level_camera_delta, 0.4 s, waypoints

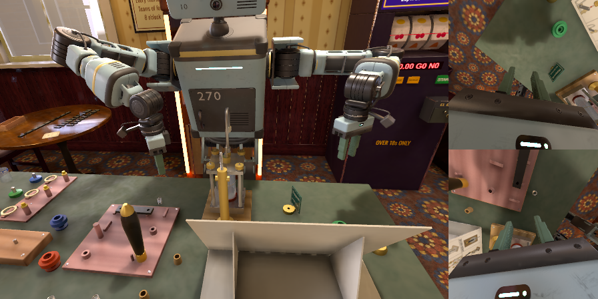R -225 404 657, 1 100 0, -38 0 92, 44. L 366 385 658, 0 100 0, -90 0 -43, 34. Base. Camera 1346, -2 47 88, 100 5 0

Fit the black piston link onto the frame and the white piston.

R394604477500557501500 L500500500
